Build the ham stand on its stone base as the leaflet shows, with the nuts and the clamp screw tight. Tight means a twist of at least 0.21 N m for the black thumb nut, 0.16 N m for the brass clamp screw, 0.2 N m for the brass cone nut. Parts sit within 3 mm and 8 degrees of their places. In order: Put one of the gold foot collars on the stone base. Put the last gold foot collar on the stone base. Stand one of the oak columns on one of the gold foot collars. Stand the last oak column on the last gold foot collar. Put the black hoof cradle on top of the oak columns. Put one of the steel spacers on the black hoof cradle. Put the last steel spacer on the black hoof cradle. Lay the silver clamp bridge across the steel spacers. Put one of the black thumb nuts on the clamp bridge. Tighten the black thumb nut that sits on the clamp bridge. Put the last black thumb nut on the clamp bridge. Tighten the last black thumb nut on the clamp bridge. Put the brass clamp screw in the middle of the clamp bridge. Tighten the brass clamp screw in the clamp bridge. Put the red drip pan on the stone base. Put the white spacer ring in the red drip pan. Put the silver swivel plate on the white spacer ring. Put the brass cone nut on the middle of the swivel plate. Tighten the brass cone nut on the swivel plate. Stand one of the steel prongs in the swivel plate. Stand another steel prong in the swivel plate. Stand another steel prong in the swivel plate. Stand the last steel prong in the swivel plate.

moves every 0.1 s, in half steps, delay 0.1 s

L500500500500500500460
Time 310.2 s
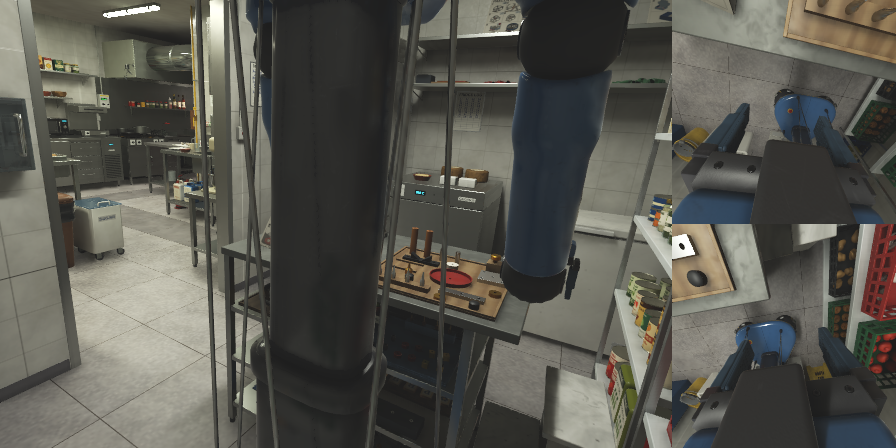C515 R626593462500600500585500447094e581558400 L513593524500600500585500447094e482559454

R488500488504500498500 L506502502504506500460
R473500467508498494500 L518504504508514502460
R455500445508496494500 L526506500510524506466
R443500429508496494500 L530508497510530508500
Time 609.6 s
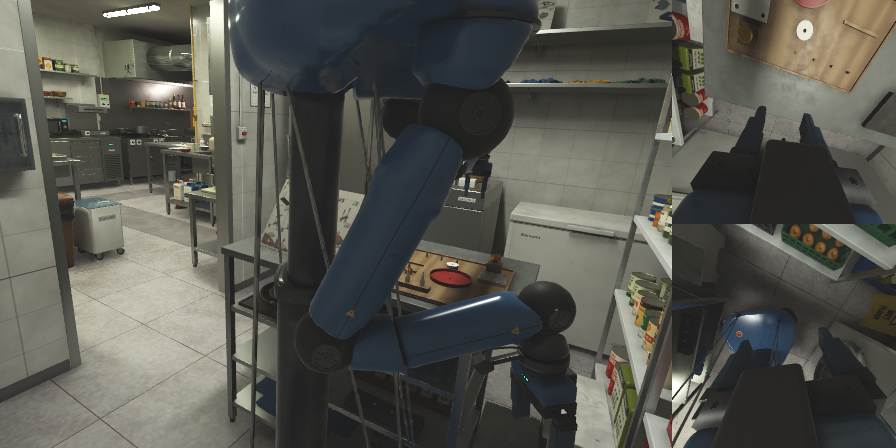C515 R582619375515599500505499400094e495577377 L636564611500600501409499542050e589529551

hold
hold
hold
hold
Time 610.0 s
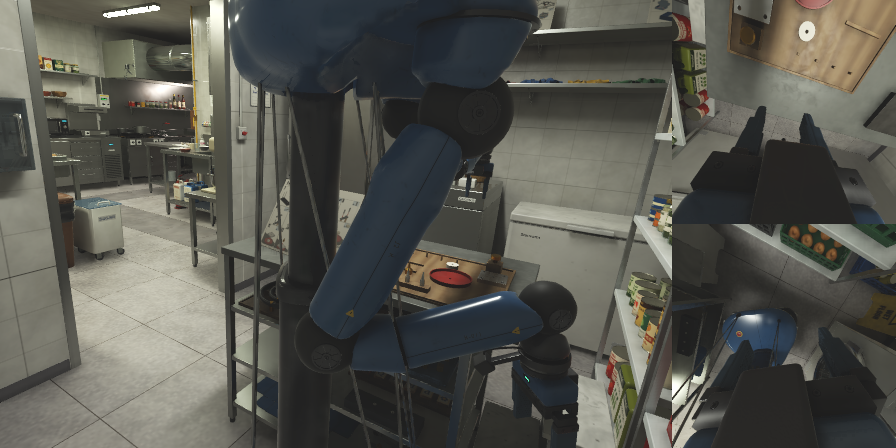C515 R582618375515599500505499400094e496577377 L636564611500600501410500543050e590529550

hold
hold
hold
hold
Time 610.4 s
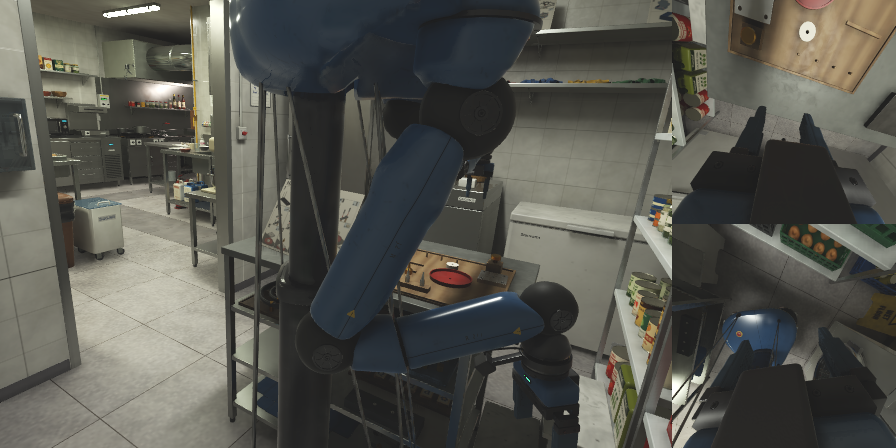C515 R582619374515599500505499400094e496577377 L637565610500600501410500543050e590529550

hold
hold
hold
hold
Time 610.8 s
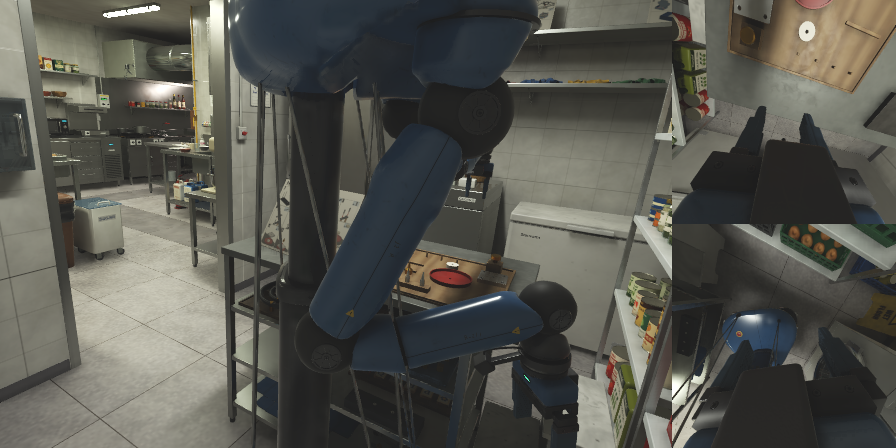C515 R582619374515599500505499400094e496577377 L636565611500600501410500543050e590529550

hold
L508518488500492500500
L521538472502482498500
L527556456500476498500
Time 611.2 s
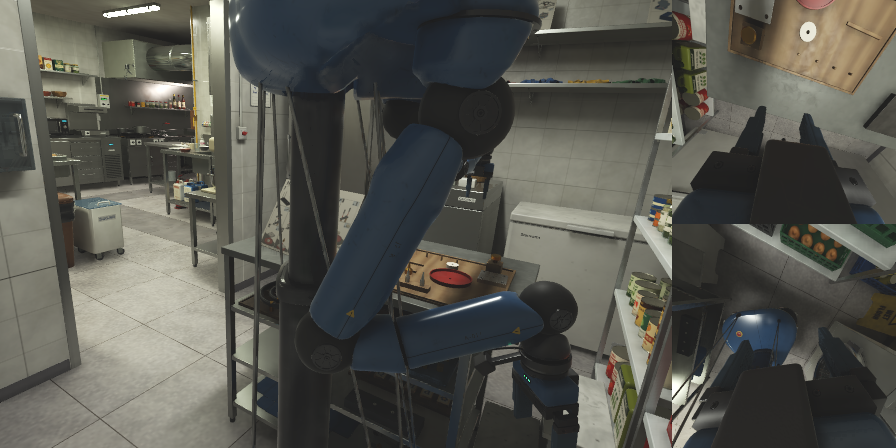C515 R582619374515599500505499400094e496577377 L637566610500600501409500540050e590530549

L527564444498472500500
L527570438498470502500
L527570438500468500500
L527570440500468500500
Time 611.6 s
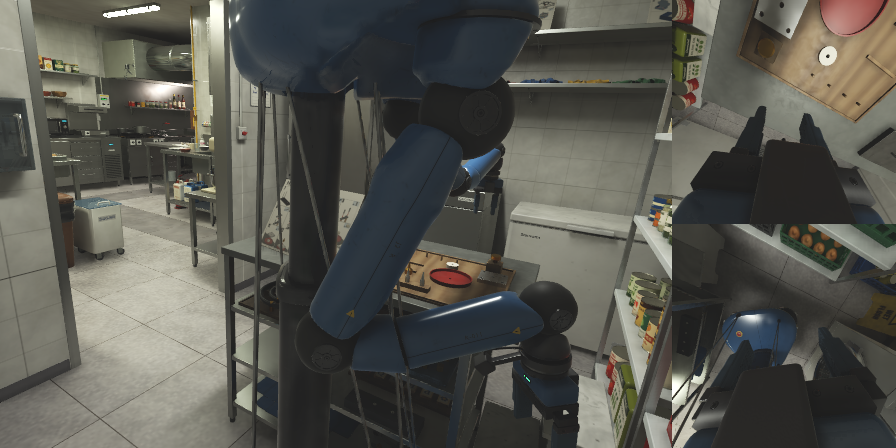C515 R582619374515599500505499400094e496577377 L643580598500600500402500521050e591541541

L525568440498468500500
L523566442500470500500
L519562446500474500500
L513554458500480500500
